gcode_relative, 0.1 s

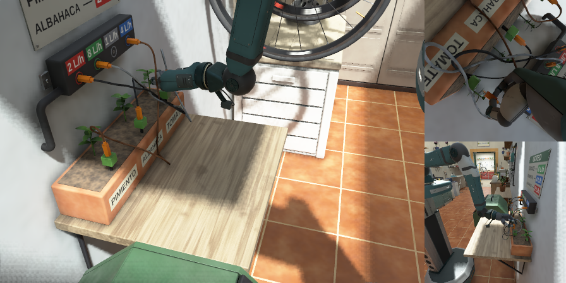R 724 -85 176, 74 -66 -14, 66 75 -3, 1, tips 18 33 107, 19 54 110, 7 45 63. Base. Camera 218 724 619, 34 -74 -58, -91 -41 -2

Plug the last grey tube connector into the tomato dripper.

G91 G1 X2.3 Y0.4 Z0.2 A0.0 B0.0 C0.0 S0.0
